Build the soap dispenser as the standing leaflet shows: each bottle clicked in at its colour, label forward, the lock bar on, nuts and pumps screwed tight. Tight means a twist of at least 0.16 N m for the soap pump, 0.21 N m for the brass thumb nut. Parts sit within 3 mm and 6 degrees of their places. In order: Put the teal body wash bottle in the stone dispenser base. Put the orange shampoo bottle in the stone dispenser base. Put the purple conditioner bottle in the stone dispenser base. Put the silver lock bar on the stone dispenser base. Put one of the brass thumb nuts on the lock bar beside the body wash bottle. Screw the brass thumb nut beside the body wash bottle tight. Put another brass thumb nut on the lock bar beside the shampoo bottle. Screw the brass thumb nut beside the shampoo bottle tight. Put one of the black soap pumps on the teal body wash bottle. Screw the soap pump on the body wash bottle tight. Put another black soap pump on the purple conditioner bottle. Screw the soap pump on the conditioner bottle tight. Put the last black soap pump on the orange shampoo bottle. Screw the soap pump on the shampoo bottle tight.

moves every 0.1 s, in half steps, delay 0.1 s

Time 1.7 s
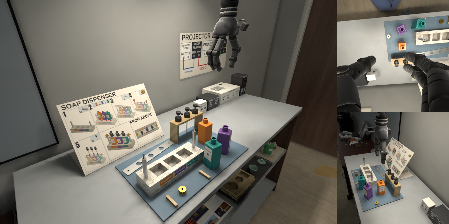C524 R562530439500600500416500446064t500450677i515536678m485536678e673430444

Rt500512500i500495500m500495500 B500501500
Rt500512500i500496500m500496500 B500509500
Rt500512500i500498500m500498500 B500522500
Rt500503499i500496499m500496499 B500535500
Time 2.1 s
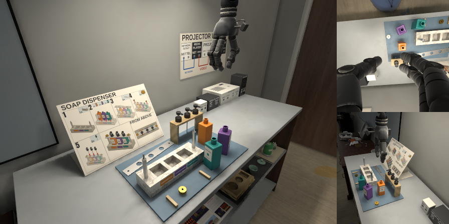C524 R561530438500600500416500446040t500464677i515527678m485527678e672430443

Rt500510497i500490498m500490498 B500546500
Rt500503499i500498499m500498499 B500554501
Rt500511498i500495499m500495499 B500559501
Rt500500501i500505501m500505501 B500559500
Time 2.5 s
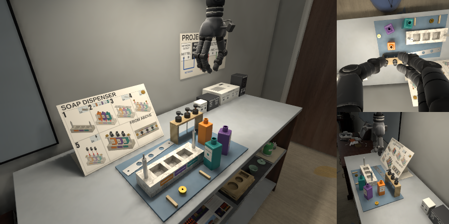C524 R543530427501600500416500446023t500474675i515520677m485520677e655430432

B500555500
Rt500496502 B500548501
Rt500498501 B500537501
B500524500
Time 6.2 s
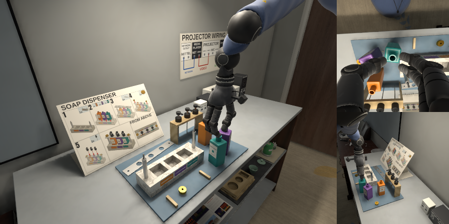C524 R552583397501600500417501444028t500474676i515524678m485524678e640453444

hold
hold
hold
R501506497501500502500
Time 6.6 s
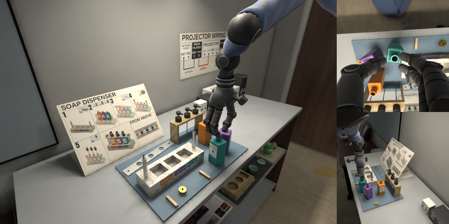C524 R552584398501600500417501444028t500474676i515524678m485524678e640453444

R499516496
R499522496e491512505
R499520496
R499514496
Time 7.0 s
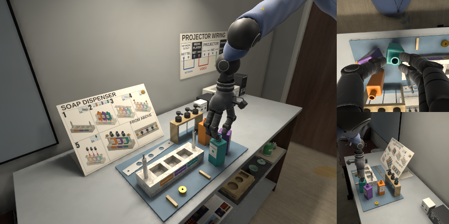C524 R552588398500600500417500444028t500474676i515524678m485524678e639455445

R499510496
hold
R501502497
Rt500504500i500497500m500497500
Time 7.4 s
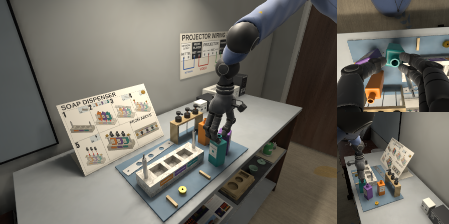C524 R552590397500600500417500444028t500474676i515524678m485524678e638457446

Rt500505500i500496500m500496500
R499498496i500496500m500496500
Rt500505500i500496500m500496500
Rt500505500i500496500m500496500
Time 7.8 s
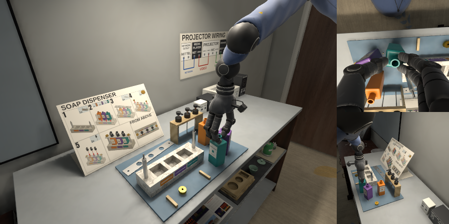C524 R552590397500600500417500444020t500478676i515521678m485521678e638457446

Ri500496500m500496500
Rt500505500i500496500m500496500
Rt500499500i500496500m500496500
Rt500504498i500498499m500498499
Rt500512495i500492497m500492497
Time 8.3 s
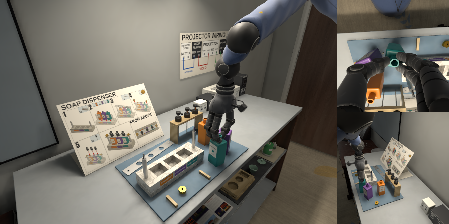C524 R552590397500600500417500444012t500482677i515517678m485517678e638457446

Rt500520491i500487494m500487494
Rt500520491i500485494m500486494
Rt500519491i500484494m500485494
hold
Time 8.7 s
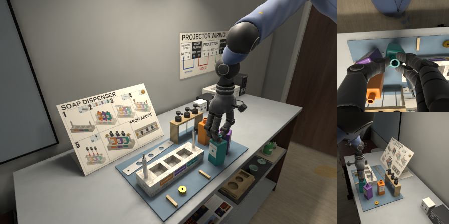C524 R552590397500600500417500444009t500485675i515516677m485516677e638457446

hold
R499478498500496500500
R499454498500486500500
R501428497500468500500e532456481
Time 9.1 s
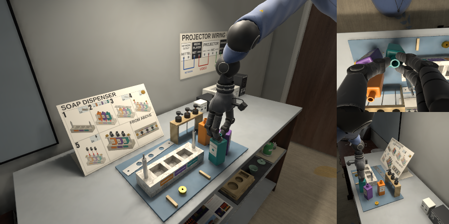C524 R552587398500600500419500442008t500485675i515516678m485516677e639456446

R501410496500450500500e539442471
R497394497498430501500e545436465
R491388497498418501500e544436459
R480388498498414501500e531436452
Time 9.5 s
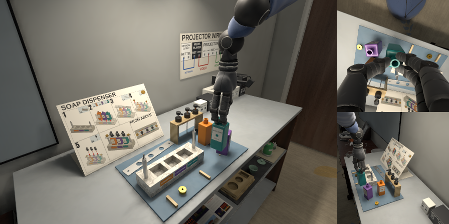C524 R552567397499600499451499413008t500485675i515516678m485516677e647444439

R472398498500416500500e513442448
R451414499500418500500e489450445
R434432498497420499500e462460441
R415460498497422499500e437472440
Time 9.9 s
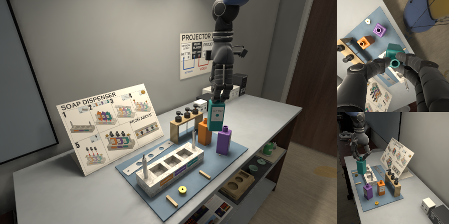C524 R544547398500600498512498401008t500485675i515516678m485515677e650431427

R405488499500424500500
R410524499500430500500
R422552500501442502500
R443580499501466502500
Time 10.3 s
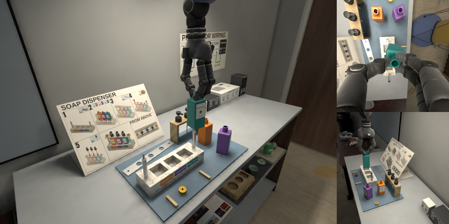C524 R525547398503600496562495422008t500485675i515516678m485515677e633427415

R464594499501488502500e438548517
R480592498e455548525
R491580497e467544527
R499562496
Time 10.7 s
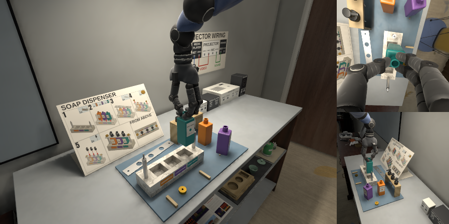C524 R517567399504600497570495429008t500485675i515516678m485515677e620436417

R501542496
R501522496
hold
hold
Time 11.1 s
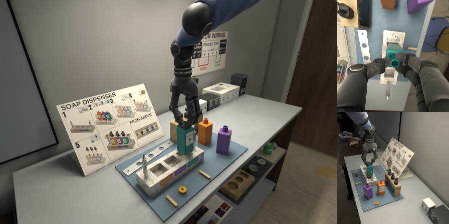C524 R517575398503600497570496429008t500485675i515516678m485515677e616441420

hold
R499504496504496501500
R499510496507492502500
R499518496
R499524498
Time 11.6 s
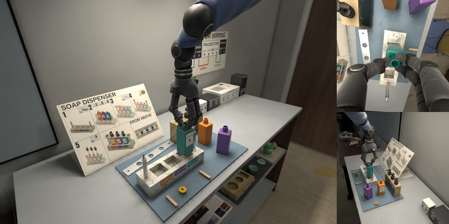C524 R517576398502600499572498431008t500485675i515516678m485515677e615441419

R499528498
R499526498
R499522498
R499520498
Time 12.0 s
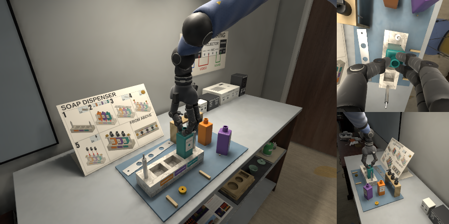C524 R517582398502600500572499431008t500485675i515516678m485515677e613444421

R499518496
R501516496e490510501
R501514497e492508501
R501520496t500518492i500484493
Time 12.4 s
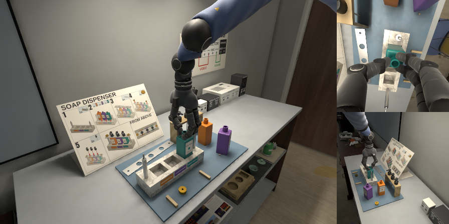C524 R517585398502600500572499431008t500485675i515516677m485515677e612446422

R501524496i500485494
R499524498
R499526498
R501524497
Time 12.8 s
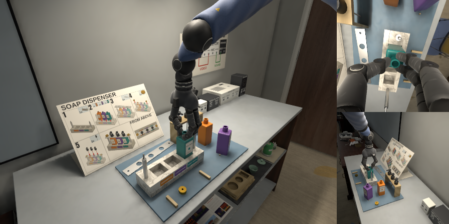C524 R517586398501600500572499431008t500486675i515516677m485516677e611446422

R501516497
R501508497
R501500497
R501494496
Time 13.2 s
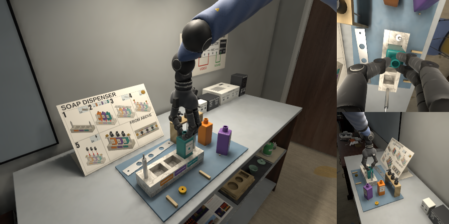C524 R517586398501600500572499431008t500486675i515516677m485516677e612446422

R501492496
hold
hold
R501496496
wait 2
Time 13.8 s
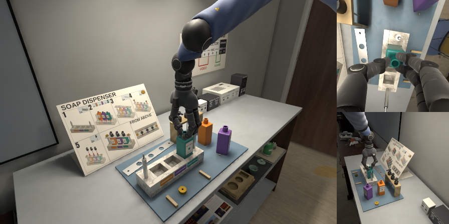C524 R517586398502600500572499431008t500485676i515516677m485515677e612446422

hold
Rt500512495i500491497m500491497
Rt500502499i500498499m500498499
Rt500499500i500501500m500501500
R499498498t500498500i500502500m500503500
Rt500497500i500503500m500504500
Rt500493500i500506500m500506500
Rt500492500i500508500m500508500
Ri500505500m500505500
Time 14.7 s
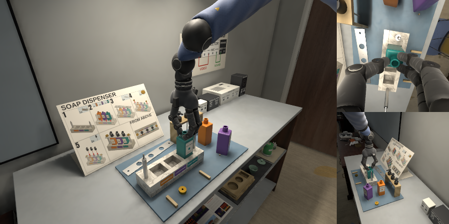C524 R517585398502600500572499431017t500480676i515520678m485520678e612446422

Ri500502500
hold
R499492498
R499474498500498500500
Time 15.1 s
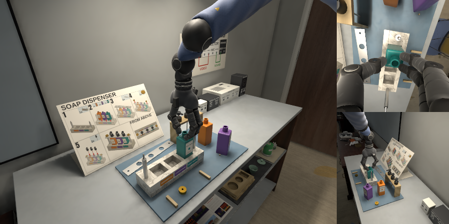C524 R517585398502600500572499431028t500474676i515525678m485525678e612446422

R506462505500490500500
R517460520500474500500
R533466538500454500500
R547474556500434500500e553462496
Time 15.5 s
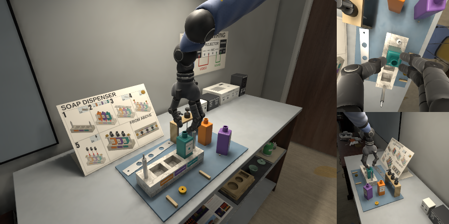C524 R520578402502600500581499442028t500474676i515525678m485525678e616441421

R555484568500420500500e557462494
R558490572501412502500e554466498
R558498570500412500500e548472499
R556504570500414500500e542478499
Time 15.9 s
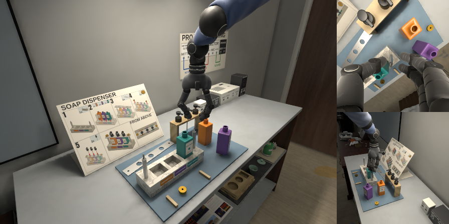C524 R532575417501600500600499500028t500474676i515525678m485525678e629433419

R555510567500418500500e538490509
R547516556500432500500e537514537
R534526542500450500500e531536557
R519532526500468500500e516546558
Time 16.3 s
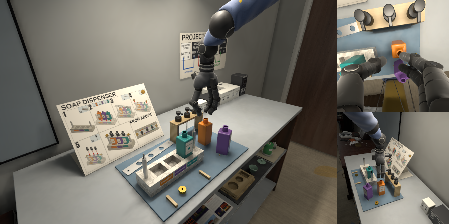C524 R543579430500600500585500553028t500474676i515525678m485525678e638431422

R507528508502482499500e504540545
R501514497502492499500e499524523
Re499508509
R501496496
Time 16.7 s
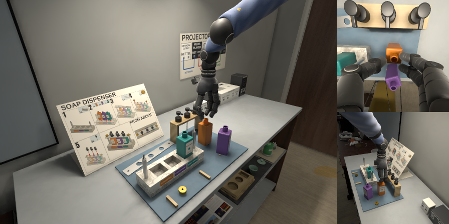C524 R545584433500600500578500563028t500474676i515525678m485525678e641438431

hold
hold
hold
R497498499
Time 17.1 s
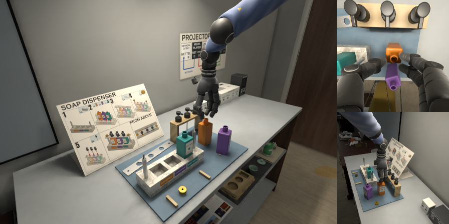C524 R545584433500600500578500563028t500474676i515525678m485525678e641438431

hold
hold
R501506496e498516513
R500516494e497528524
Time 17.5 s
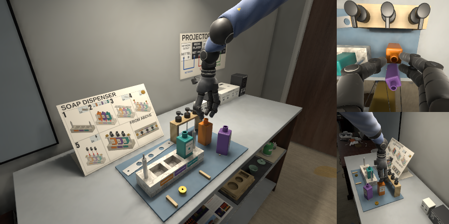C524 R545584433500600500578500563028t500474676i515525678m485525678e641438431

R501522496e496532528
R499520498e496532527
R499516496e496532527
R499510496e500528525
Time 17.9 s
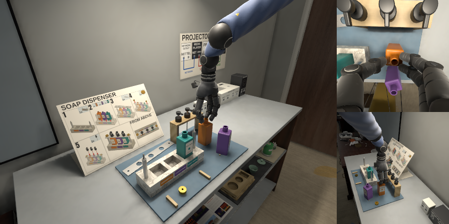C524 R545589433500600500578500563028t500474676i515525678m485525678e641443436

R499504498e501526523
R501502497e502524520
Re500516513
hold
